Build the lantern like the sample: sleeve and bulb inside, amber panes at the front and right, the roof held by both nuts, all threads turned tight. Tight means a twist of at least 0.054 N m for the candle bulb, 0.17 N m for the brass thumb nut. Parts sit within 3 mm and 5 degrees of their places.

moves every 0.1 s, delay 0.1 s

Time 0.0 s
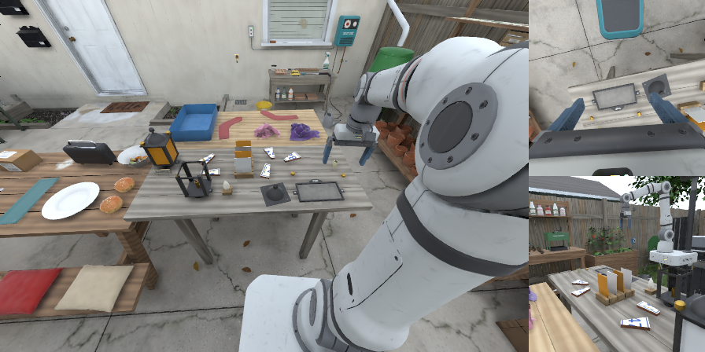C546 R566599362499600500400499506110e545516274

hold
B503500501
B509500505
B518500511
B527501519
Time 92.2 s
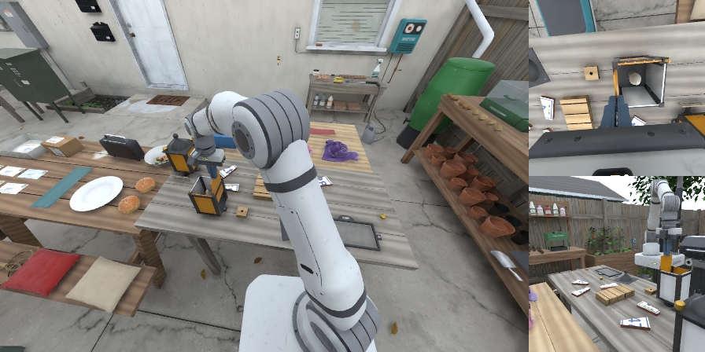C546 R449634374500600498401501514002e503536309

R500531500500500500500
R500519500
R500512500
hold
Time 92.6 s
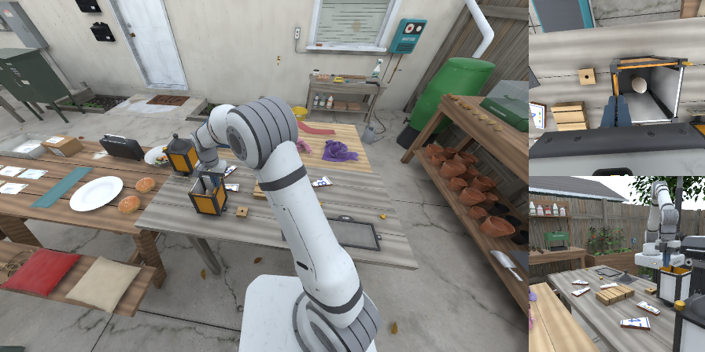C546 R449646374501600498401501514002e500540313

hold
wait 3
R500500500500500500513
hold
hold
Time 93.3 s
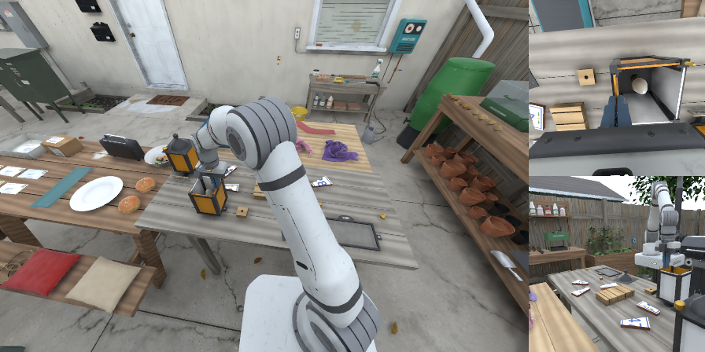C546 R449647374501600498401501514002e500541313

hold
hold
hold
R500497499
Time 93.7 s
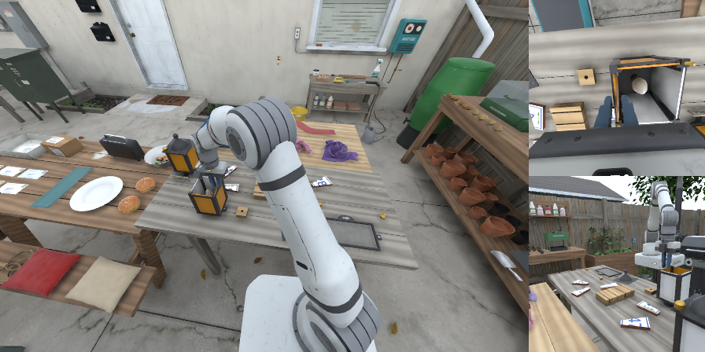C546 R449647374500600498401501514015e500541313

R500491499
R505482498500500500528
R514474497
R527478493500501500500
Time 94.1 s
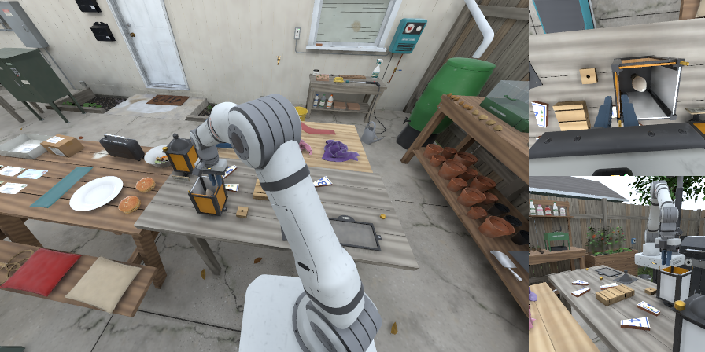C546 R449643374500600498401501514015e501539312

R541490489
R550503486500501500500
R552510486500501500500
R551514487
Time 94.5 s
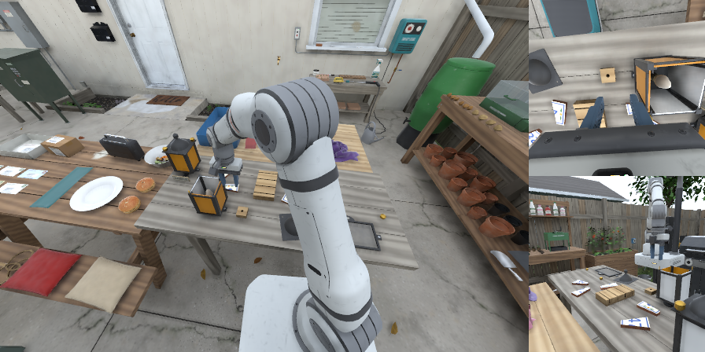C546 R465638370500600499401500515043e511531306

R550515487500501499500
R550515486
R550515486500501500500
R551516487500501500500
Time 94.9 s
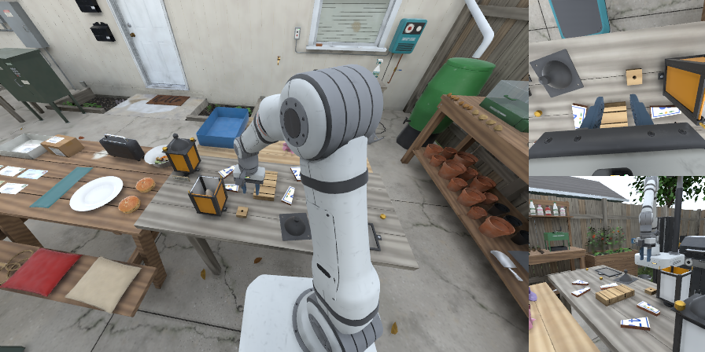C546 R489645364500600499401500516043e520526302

R551516487
R550516487501501499500
R549515486501502500500
R550515486
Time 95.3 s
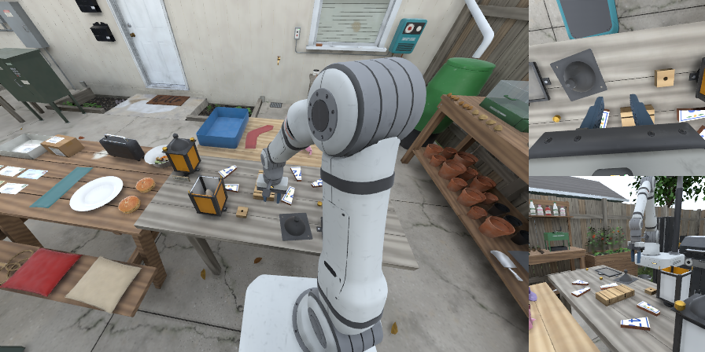C546 R510652359500600500402500518043e529524300

R551515487
R547517488500501499500
R541518489
R529518492
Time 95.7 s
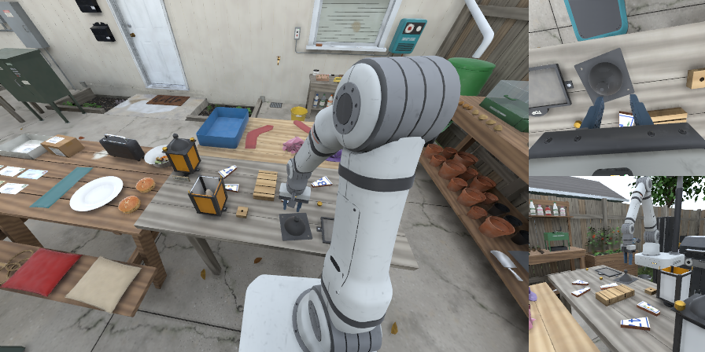C546 R529658355499600500402499519043e537523301

R515516496
R505511499
hold
R500501499
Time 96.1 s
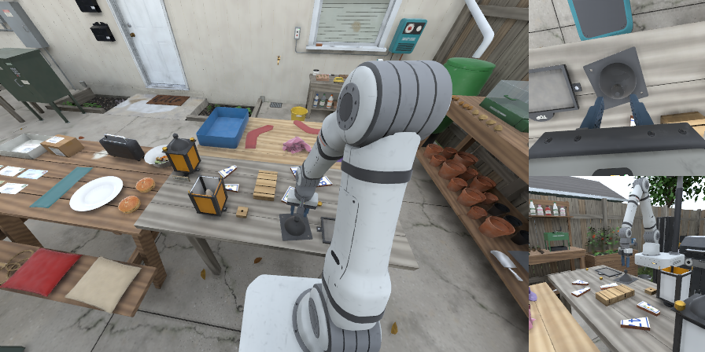C546 R537665353500600500402500520043e540525306

hold
hold
R499505500
R498511500500501500500
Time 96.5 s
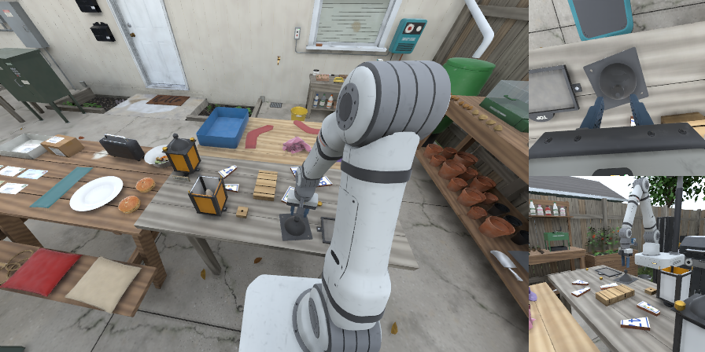C546 R537665353500600500402500520043e540526306

R498518500
R499520500
R500518499
R500514500
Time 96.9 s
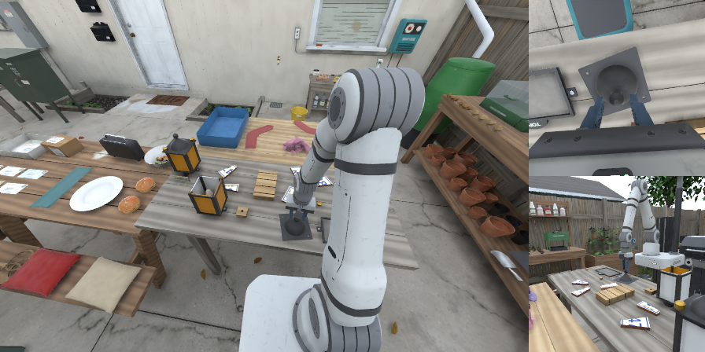C546 R536673352500600500402500521043e539529312

R500508500
hold
hold
R500499500500500500474
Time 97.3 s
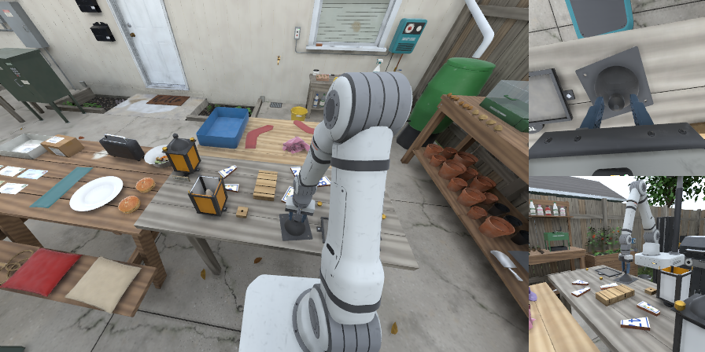C546 R536676352500600500402500521043e539531316

hold
R500500500
hold
hold
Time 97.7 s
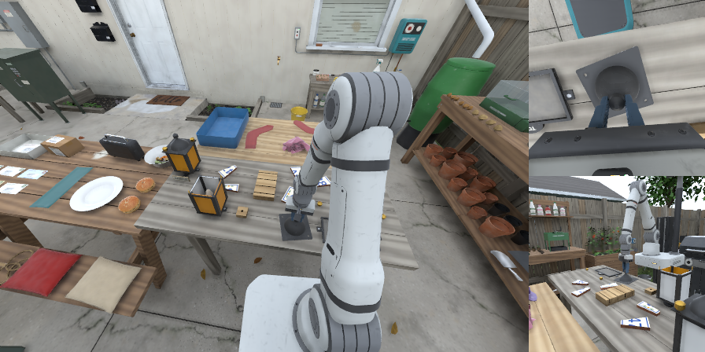C546 R536676353500600500402500521026e539531316

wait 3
R500494500
R499486500
R496473501500498500500
R490462502500495500500
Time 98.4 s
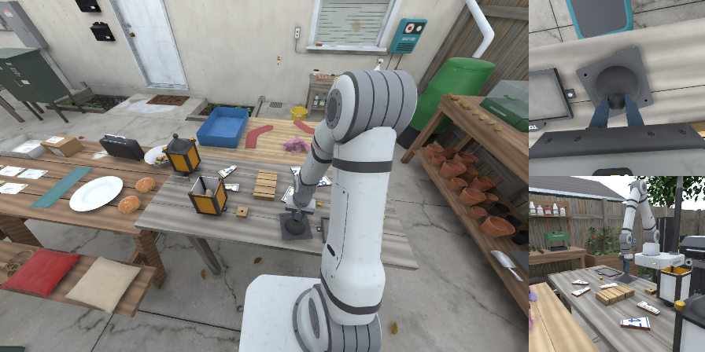C546 R536674352500600500402500521025e539530313

R478459505500491500500
R467461508500487500500
R460465511500483500500
R457468512500481501500
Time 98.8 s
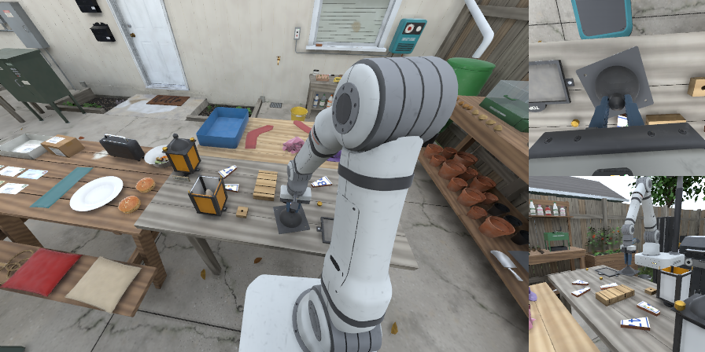C546 R527657354501600500400501508025e536523300

R456469512501481501500
R455469512501481500500
R455469511500481500500
R455470511500481500500
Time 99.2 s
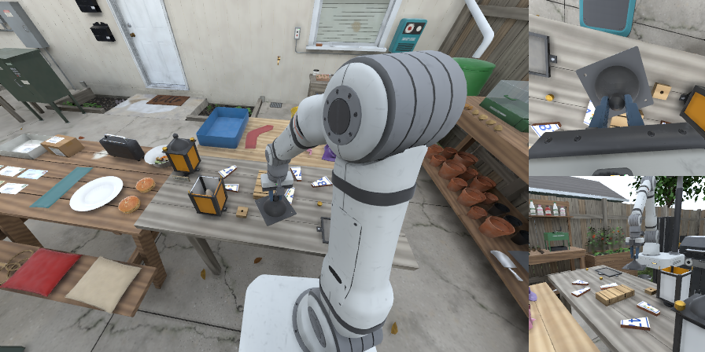C546 R511646358500600500401500484025e531521294

R456470512500482501500
R456470512500482501500
R455471512500481500500
R453475512500481500500
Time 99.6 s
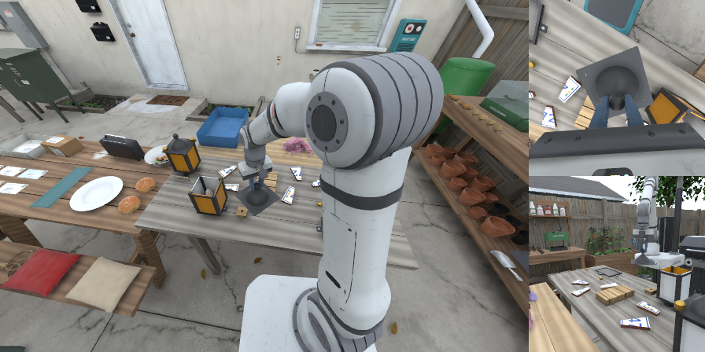C546 R492633363500600500409500458025e526522293

R451480512500481501500
R450485512500481501500
R448490513501481500500
R447495513501481500500
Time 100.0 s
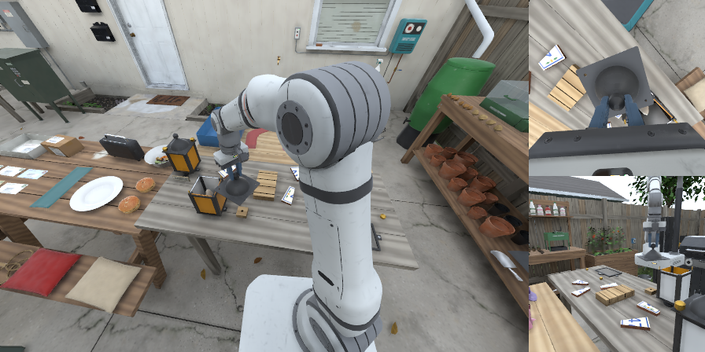C546 R472623367500600500425500434025e518525298

R447497513500482501500
R448498513500482501500
R453501512500483500500
R460506510500486500500
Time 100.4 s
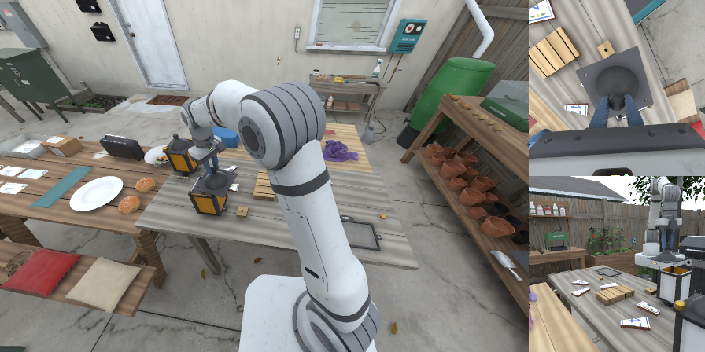C546 R450621372500600500445500416025e505533305

R476510506500492501500
R491511502
R499507500
R501502500500500500500
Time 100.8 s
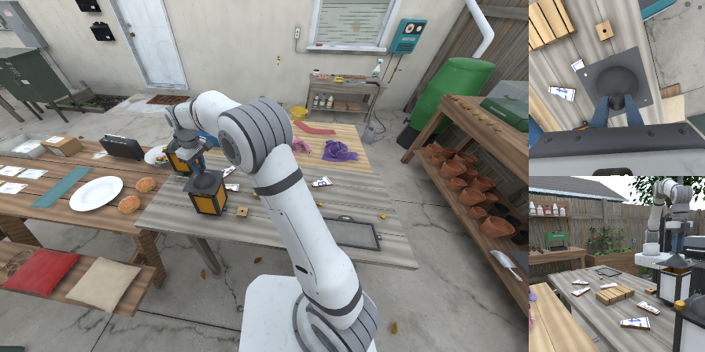C546 R436625375499600500460500408025e498540310

hold
hold
hold
hold
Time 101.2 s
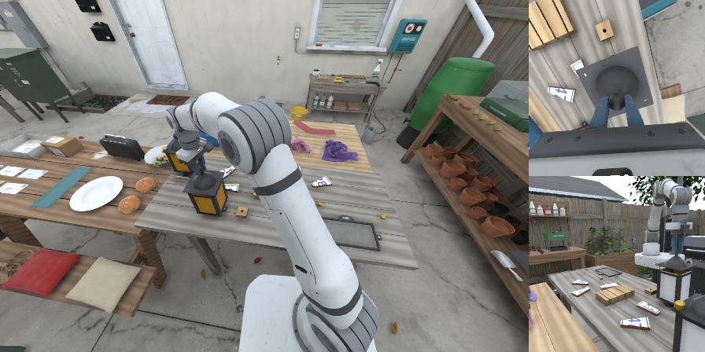C546 R436626375499600500460500408025e497540310

R500500500
R500502500501500499500
R500504500
R500504499
R500504499
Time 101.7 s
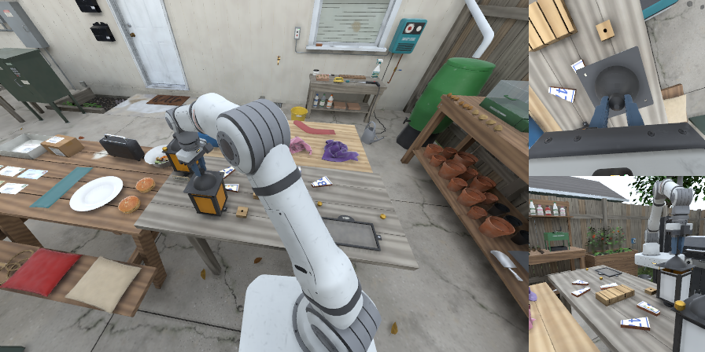C546 R436627376500600501460501408025e497540310

R500505499
R500505500
R500505500
R500505500
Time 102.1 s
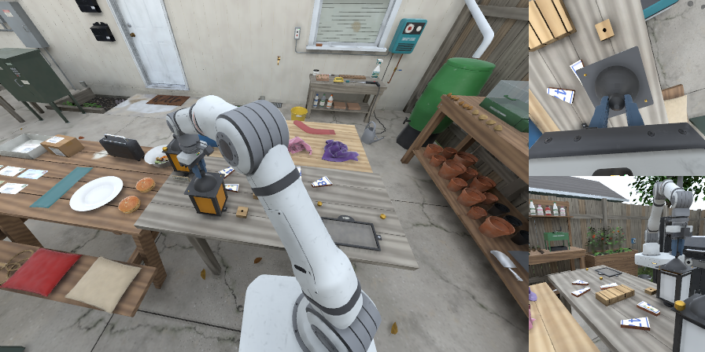C546 R436629375500600501460501408025e497541311

R500505499
R500504500
R501502500
R501502500
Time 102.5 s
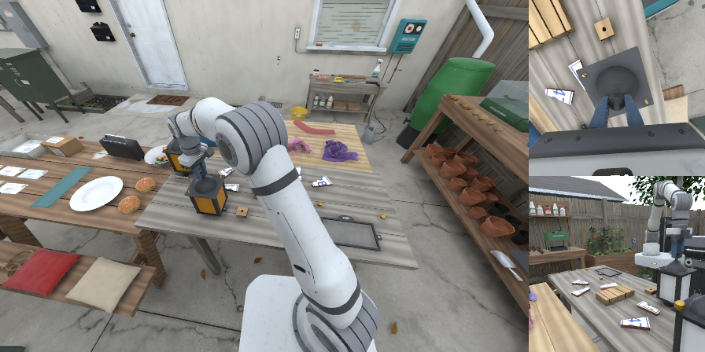C546 R435631375500600501460501408025e496541311

R500499500500500500500
hold
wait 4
R500500500500500500511
hold
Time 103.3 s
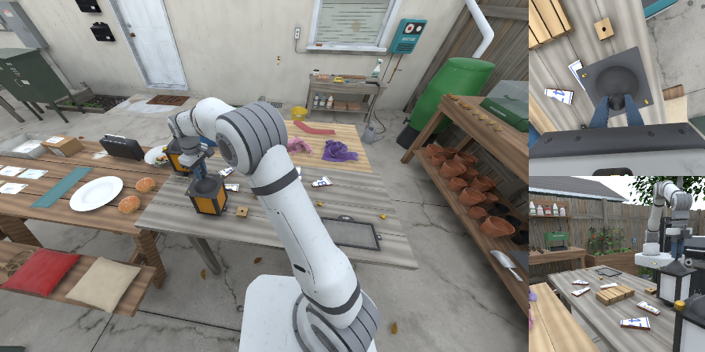C546 R435631376500600500460500408025e496541311

hold
hold
R501499499
R501494499
R501488500500500500505
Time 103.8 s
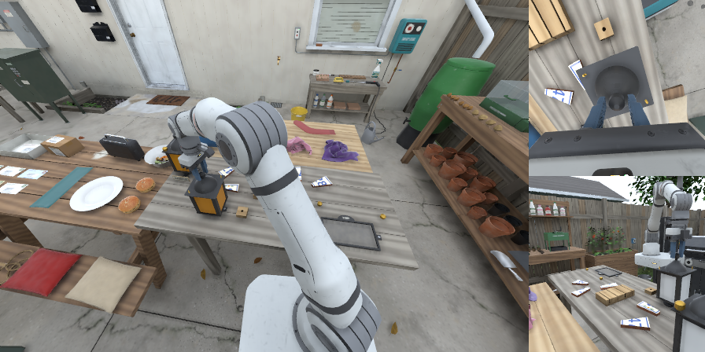C546 R436631375500600500460500408036e496541311

R506477500
R514469501500498500500
R531477501500496500500
R547495501500494500500
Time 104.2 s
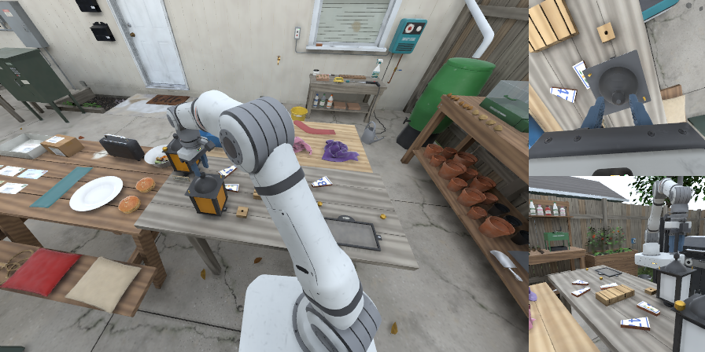C546 R438623376500600501461500408041e499538309

R555510502500492500500
R555517502500492500500
R553521501500492499500
R552522501500492499500
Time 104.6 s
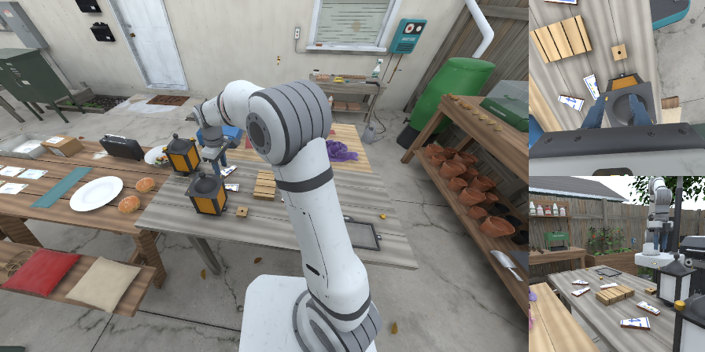C546 R459625377499600501471501404041e510531306

R552523502500492499500
R553523502499492500500
R553523502499492500500
R552523501500492500500
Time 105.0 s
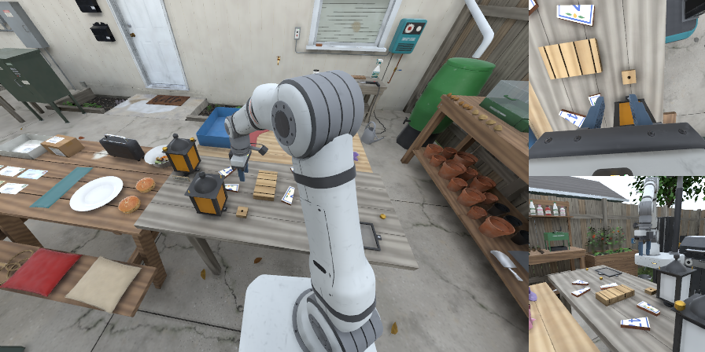C546 R481634378500600500482500402041e519529307

R552523501500492499500
R552523501500493499500
R552523502500493499500
R552523502500492500500
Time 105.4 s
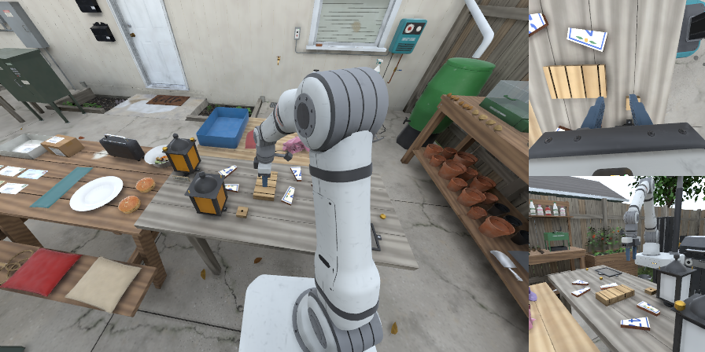C546 R501643379500600500492500400041e527528309

R552523502500492500500
R552524502500492500500
R552523502500492499500
R552523501500492499500
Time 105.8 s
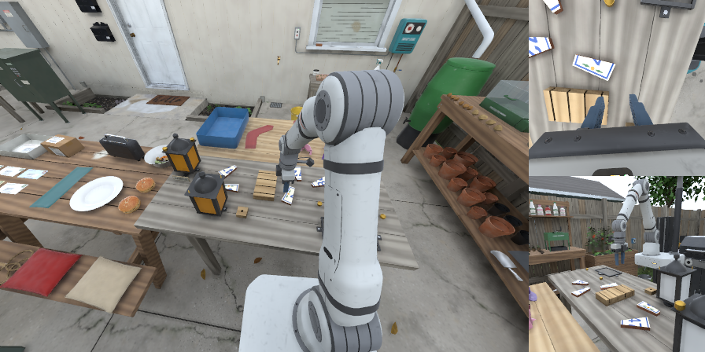C546 R526654381499600500505500400041e535530314

R552523502500492499500
R553523502500493500500
R552523502500493500500
R552523502500492499500
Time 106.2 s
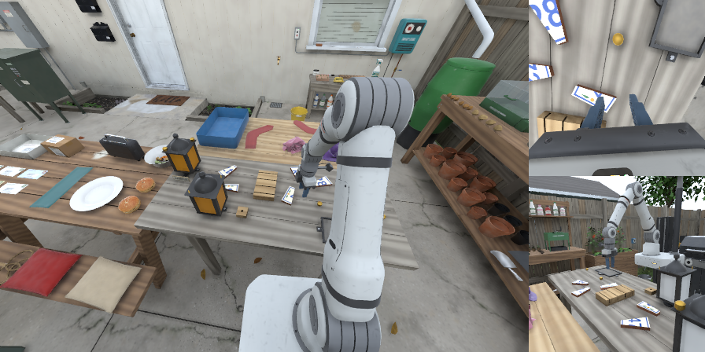C546 R548664382500600500516500401041e545535321

R547523502500492499500
R542524501500494500500
R528521501501496500500
R513517500
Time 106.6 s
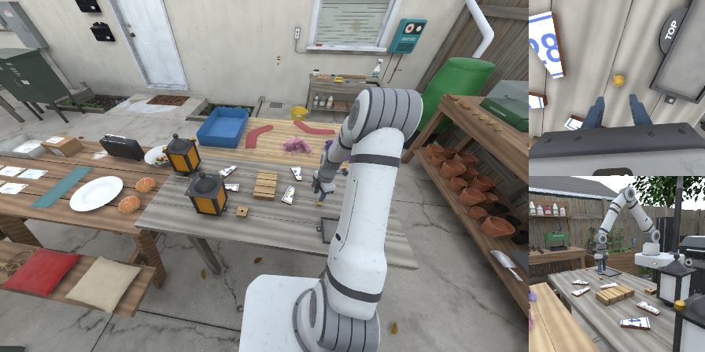C546 R568674383500600500527500404041e557541328

R503510500
R500504500
hold
hold
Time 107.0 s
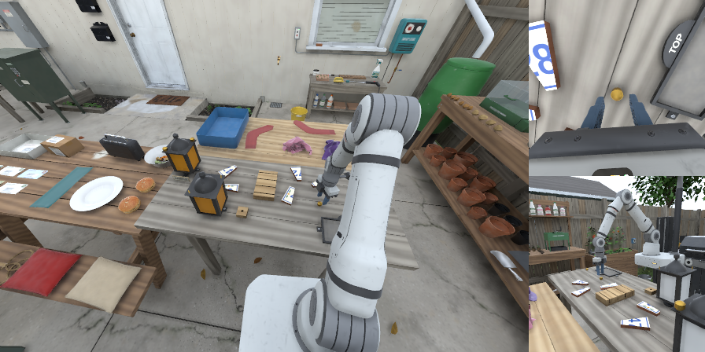C546 R572680383500600500528500404041e559544330

R499503500
R498509499
R498514499499500500500
R499516499
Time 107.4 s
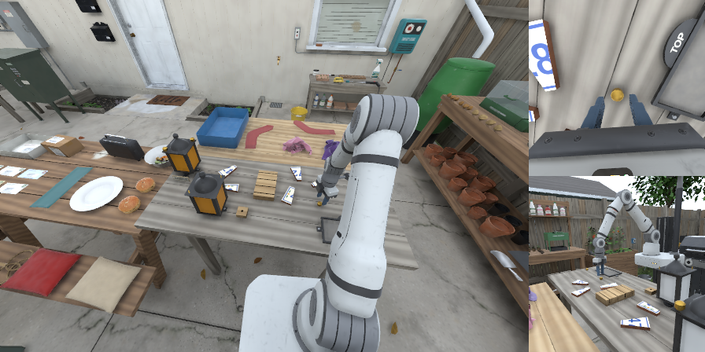C546 R571680383500600501528500404041e559545331

R500515500
R500511500
R500506500
hold
